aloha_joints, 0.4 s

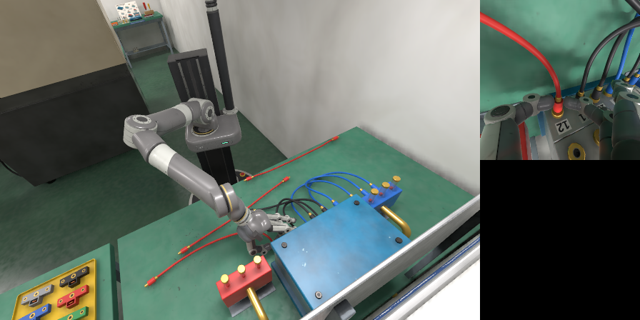R joints 37 67 72 91 -63 51 -80, 716 201 54, 20 49 -85, -29 86 42, 14, tips 0 -22 158, 30 101 174, 0 16 161, -30 94 177. Torso joints 681. Base. Camera 1047 118 811, -72 3 -70, 16 98 -12
[0.642, 1.163, 1.249, 1.583, -1.101, 0.888, -1.398, 0.09, 0.000, -0.022, 0.158, 0.030, 0.101, 0.174, 0.000, 0.016, 0.161, -0.030, 0.094, 0.177, 0.681, 0.000, 0.000, 0.000]

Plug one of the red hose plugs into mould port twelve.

[0.641, 1.163, 1.249, 1.582, -1.101, 0.888, -1.398, 0.14, 0.000, -0.023, 0.158, 0.030, 0.122, 0.160, 0.000, 0.021, 0.160, -0.030, 0.117, 0.163, 0.681, 0.000, 0.000, 0.000]
